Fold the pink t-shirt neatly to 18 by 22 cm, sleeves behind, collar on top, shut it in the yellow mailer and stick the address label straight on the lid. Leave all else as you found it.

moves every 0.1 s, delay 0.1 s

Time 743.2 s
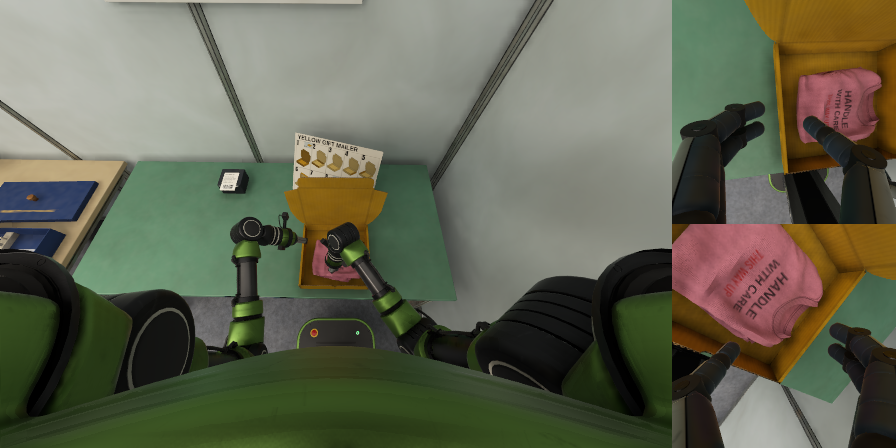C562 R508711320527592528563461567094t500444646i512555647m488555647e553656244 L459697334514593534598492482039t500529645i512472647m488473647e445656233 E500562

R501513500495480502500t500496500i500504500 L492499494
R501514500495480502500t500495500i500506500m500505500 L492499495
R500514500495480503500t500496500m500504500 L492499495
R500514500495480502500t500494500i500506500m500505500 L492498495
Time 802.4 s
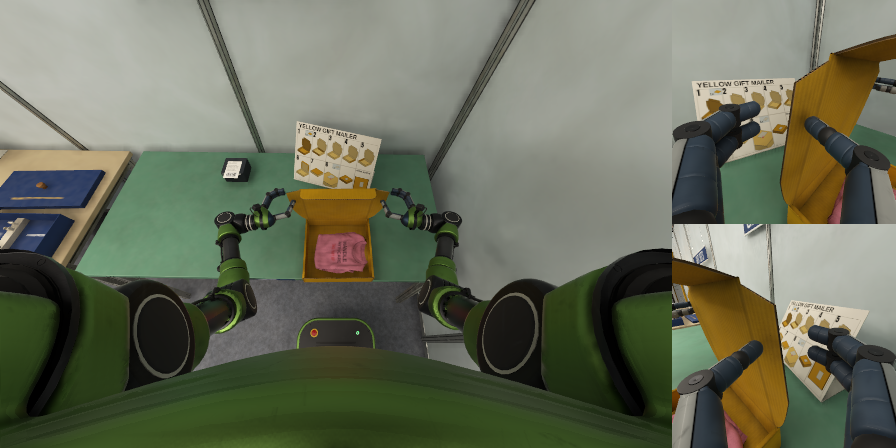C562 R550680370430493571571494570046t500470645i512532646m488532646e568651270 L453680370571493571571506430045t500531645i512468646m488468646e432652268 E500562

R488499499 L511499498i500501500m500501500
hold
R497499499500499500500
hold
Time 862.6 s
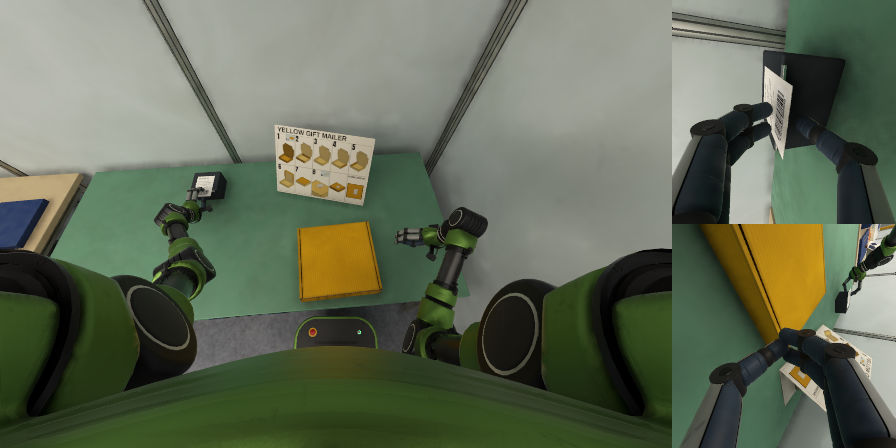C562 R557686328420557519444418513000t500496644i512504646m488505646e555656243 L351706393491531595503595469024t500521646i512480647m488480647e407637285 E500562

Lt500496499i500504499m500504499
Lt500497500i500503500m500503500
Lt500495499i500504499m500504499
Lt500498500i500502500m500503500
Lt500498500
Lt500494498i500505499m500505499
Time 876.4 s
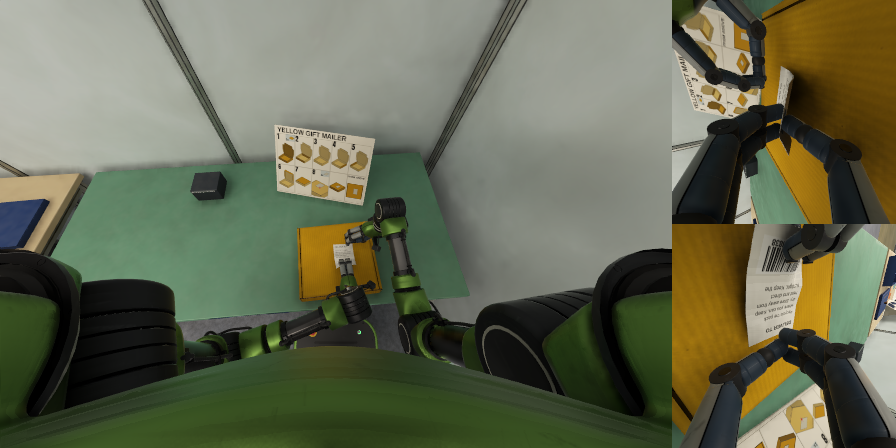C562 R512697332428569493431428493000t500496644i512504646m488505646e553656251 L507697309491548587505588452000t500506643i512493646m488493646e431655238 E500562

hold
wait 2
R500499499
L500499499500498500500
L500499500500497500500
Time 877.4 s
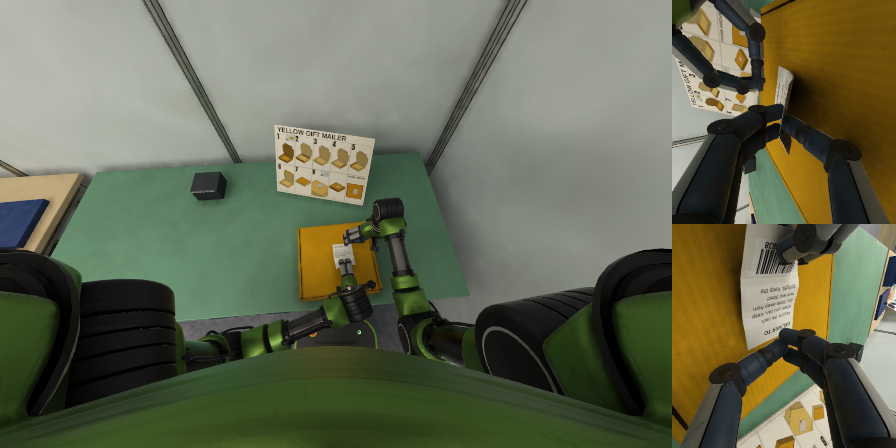C562 R511697332428569493431428493000t500496644i512504646m488505646e553656251 L507698309488549586507587452000t500506643i512493646m488493646e432655238 E500562

L500500500500496500500
hold
hold
hold
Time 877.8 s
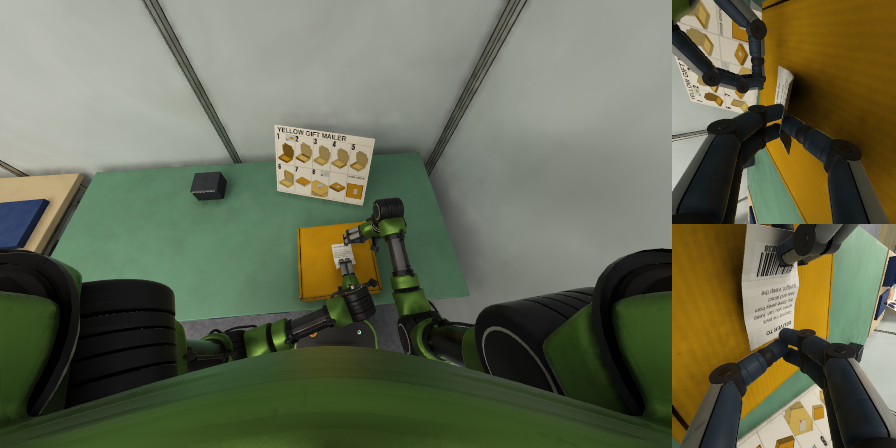C562 R511697332428569493431428493000t500496644i512504646m488505646e553656251 L507698310484549586509587452000t500506643i512493646m488493646e434656239 E500562

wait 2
R498500499500500499500
R495501498
R491503496500500498500
R487505495501500498500
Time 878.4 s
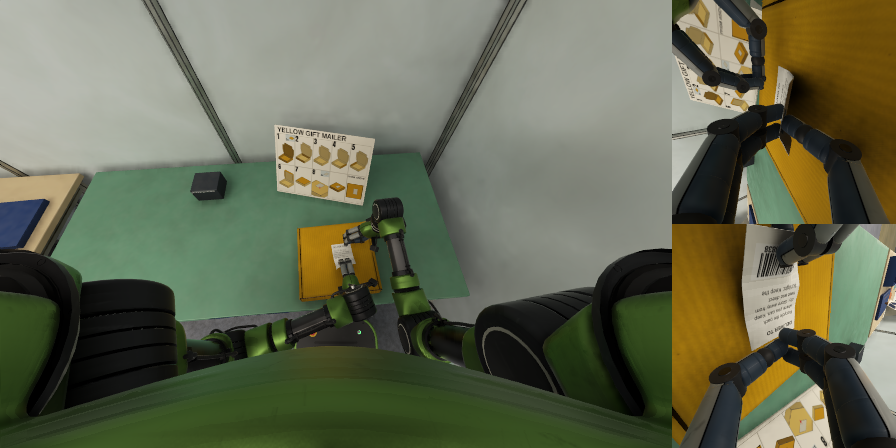C562 R510697332429570493431428493000t500496644i512504646m488505646e553656251 L507698310484549586509587452000t500506643i512493646m488493646e434656239 E500562

R485507494501500497500
R486508495501500497500 Lt500494497i500505498
R488508495500500497500
R492508497500500497500
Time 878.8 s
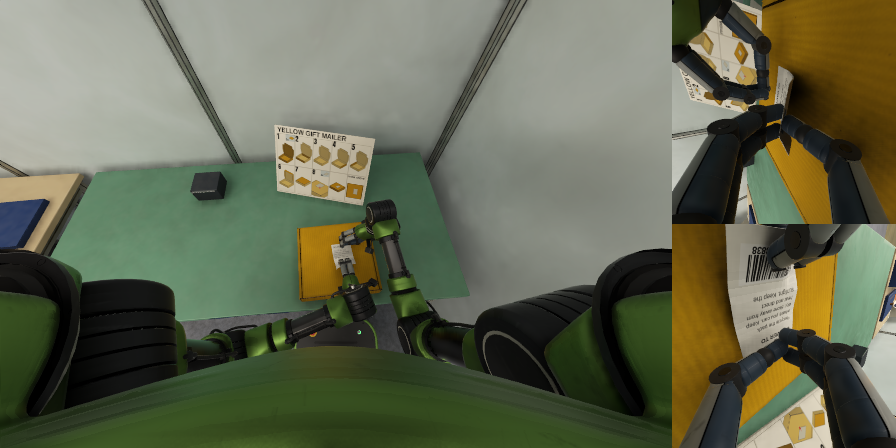C562 R506699331431572493429430492000t500496644i512504646m488505646e552656250 L507698310484549586509587452000t500506643i512493646m488493646e434656239 E500562

R494508498
R497508499
R498508499500500499500
R499508499500500498500
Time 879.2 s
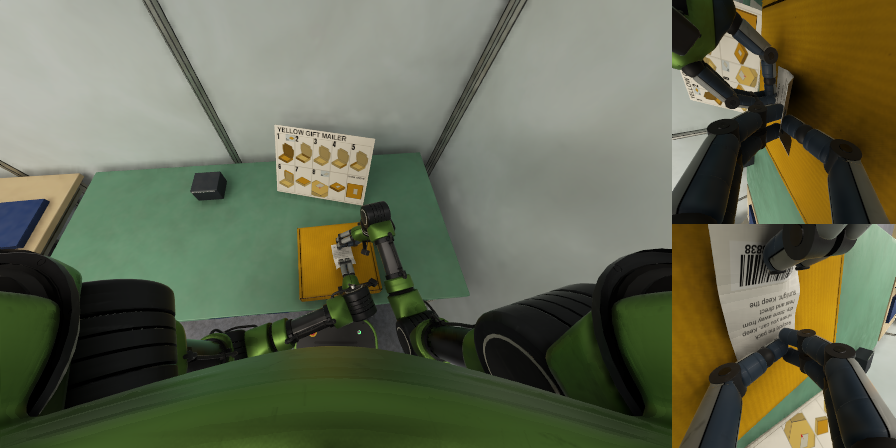C562 R504702330432573493427432492000t500496644i512504646m488505646e552656250 L507698310484549586509587452000t500505643i512493646m488493646e434656239 E500562

R499506499
R500504499
Rt500504498i500496498m500497498
R500502499t500511494i500489495m500490495
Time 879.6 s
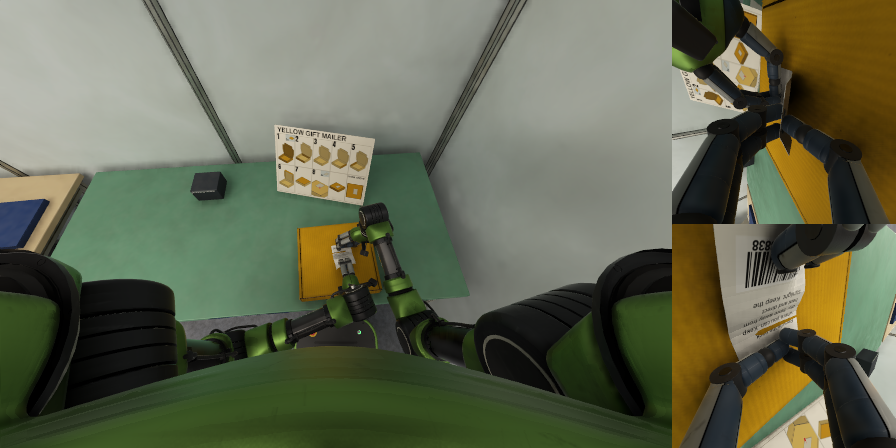C562 R504704330434574493426433492000t500497644i512504646m488505646e552656250 L507698310484549586509587452000t500506643i512493646m488493646e434656239 E500562

Rt500518489i500484491m500484492
Rt500515491i500486493m500487494
Rt500508496i500492497m500493497
Rt500501499i500498499m500498499
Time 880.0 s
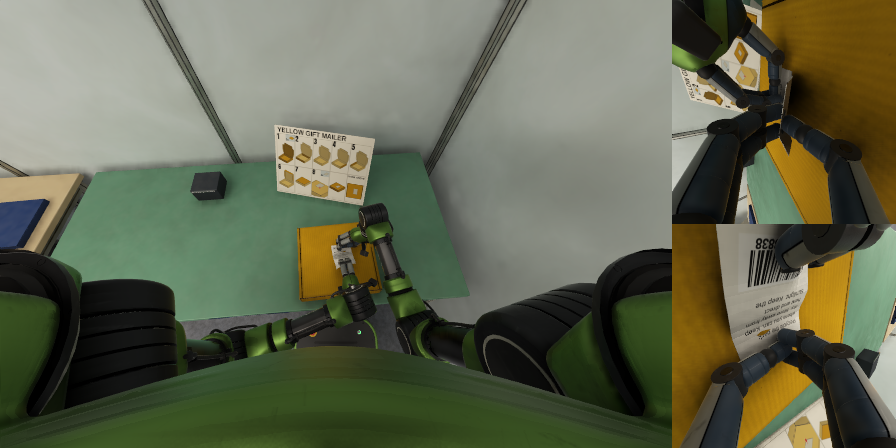C562 R504704330434574493426433493000t500500642i512502645m488503645e552656250 L507698310484549586509587452000t500505643i512493646m488493646e434656239 E500562

Rt500508496i500492496m500493497
R500500499t500516490i500485492m500486493
R501501499
R502502499i500485492
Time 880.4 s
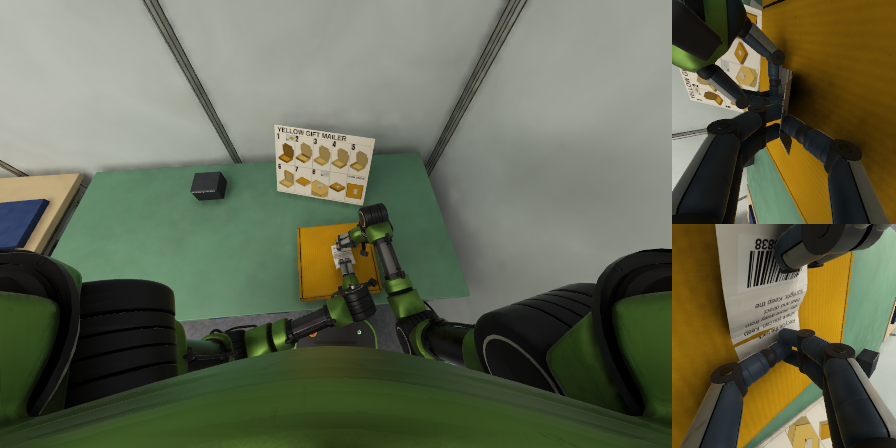C562 R504704330434574493426433493000t500499642i512502645m488503645e552656250 L507698310484549586509587452000t500505643i512493646m488493646e434656239 E500562

R502503499t500512494i500487494m500489495
R502503499t500509496i500490496m500492496
R502503499t500503499i500494498m500497498
Rt500499501i500498499m500501500
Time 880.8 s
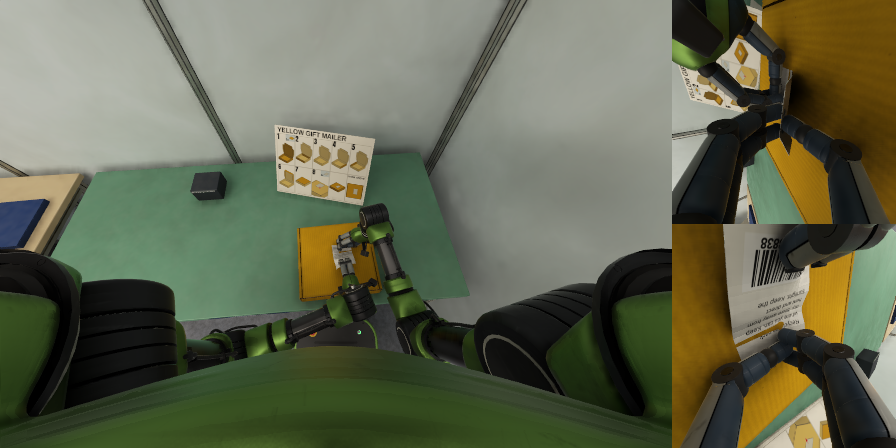C562 R505705331433574493426433492000t500500642i512503646m488503645e552656250 L507698310484549586509587452000t500505643i512493646m488493646e434656239 E500562

R501503499i500497499m500499500
Rm500498499
Rt500499501
Ri500495498
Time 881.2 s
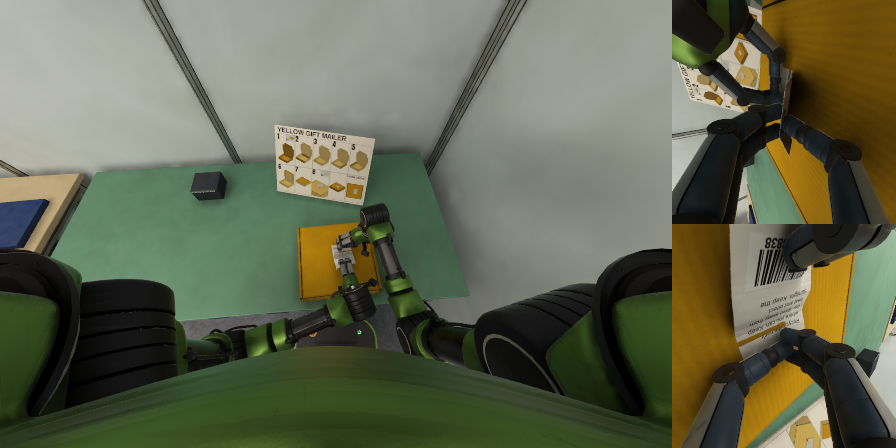C562 R505705331433574493426433492000t500501642i512504646m488506646e552656250 L507698310484549586509587452000t500506643i512493646m488493646e434656239 E500562

hold
Lt500496498i500504498m500506497
L500499499t500499499i500502499m500502499
L500498499t500501500i500499500m500499500
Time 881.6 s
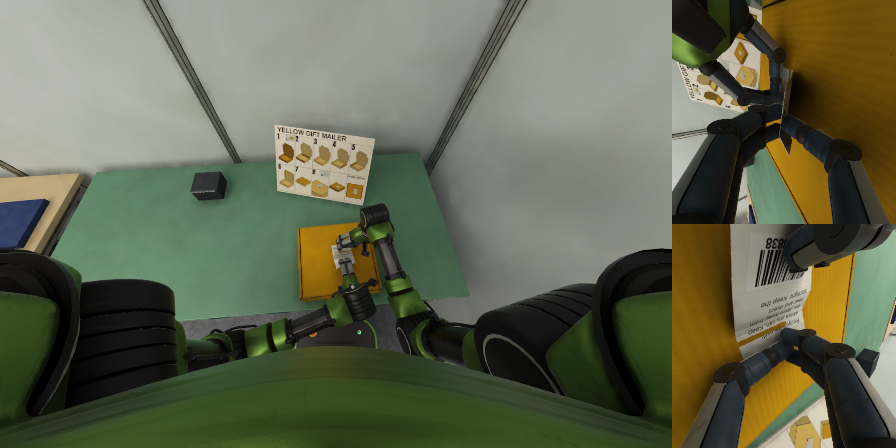C562 R505705331433574493426433492000t500501642i512504647m488506646e552656250 L507698310484549586509587452000t500506643i512493646m488493646e434656239 E500562

L500497499t500502500i500498500m500497500
L500497499t500503500i500496500m500496500
L500497499t500504500i500495500m500495500
Lt500506501i500495501m500494501
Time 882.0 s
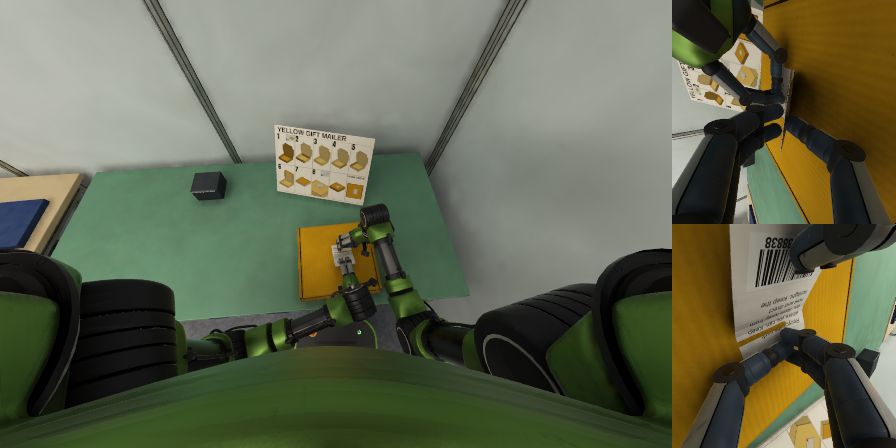C562 R505705331433574493426433492000t500501642i512504647m488506646e552656250 L507697310484549586509587452002t500509644i512490646m488490646e434656239 E500562

L501498498t500507501m500496500
L502498496t500507501i500497500m500497500
L503499494500501500500t500506501i500498500
L504499491499502500500t500504501
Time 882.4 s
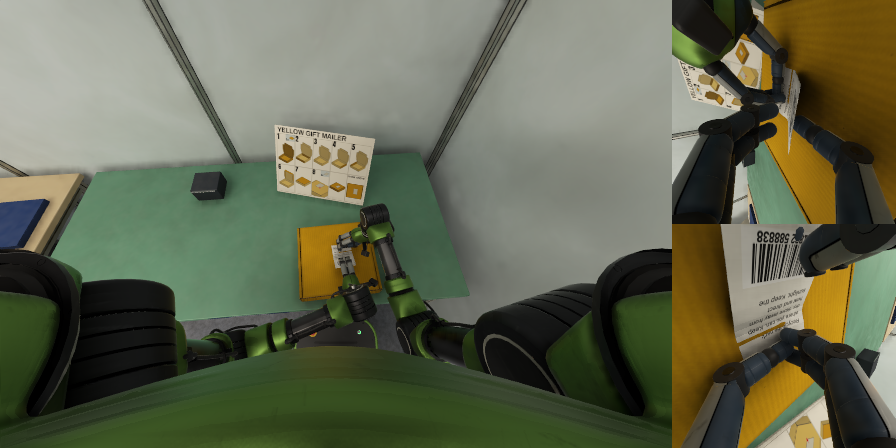C562 R505705331433574493426433492000t500501642i512504647m488506646e552656250 L507697309483549586509587452015t500518645i512486646m488485646e434656239 E500562

L504498488
L503497486498503500500t500499499i500501500m500501500
L501497485498503500500t500496499i500499500m500499500
L499496486498503499500i500498500
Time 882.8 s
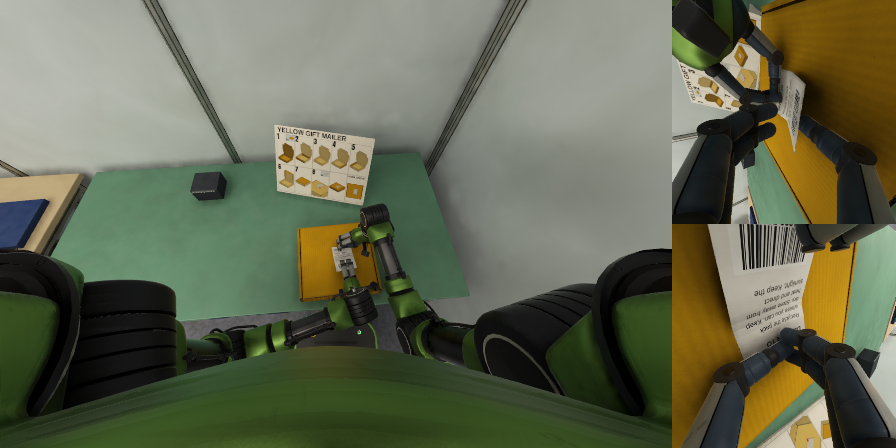C562 R505705330433574493426433492000t500501642i512505647m488506646e552656250 L508696306485550586508587451019t500522646i512485646m488485646e433655239 E500562

L496495486498504499500t500495499
L494494487498506500500t500497499m500498500
L489492488498509500500t500497499
L484490490499510500500t500499499i500499500
